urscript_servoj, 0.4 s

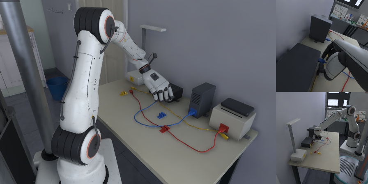R joints -54 21 102 -67 86 123, 511 332 21, 28 9 -95, 35 -94 1, 11, tips 24 44 154, 25 90 157, 9 62 105, -14 58 93, -30 56 83. Torso joints 329. Base. Camera 117 -435 530, 26 84 -48, 96 -29 2
servoj([-0.9348, 0.3621, 1.7880, -1.1724, 1.4999, 2.1434])
rq_move(235)
set_thumb([0.024, 0.044, 0.154])
set_index([0.025, 0.090, 0.157])
set_middle([0.009, 0.062, 0.105])
set_ring([-0.014, 0.058, 0.093])
set_little([-0.030, 0.056, 0.083])
set_torso([0.329])
set_base([0.000, 0.000, 0.0000])

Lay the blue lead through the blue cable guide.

servoj([-0.9615, 0.2643, 1.8617, -1.1772, 1.5206, 2.1216])
rq_move(232)
set_thumb([0.024, 0.043, 0.154])
set_index([0.024, 0.091, 0.157])
set_middle([0.008, 0.062, 0.105])
set_ring([-0.014, 0.057, 0.093])
set_little([-0.030, 0.055, 0.085])
set_base([0.000, 0.000, -0.0001])
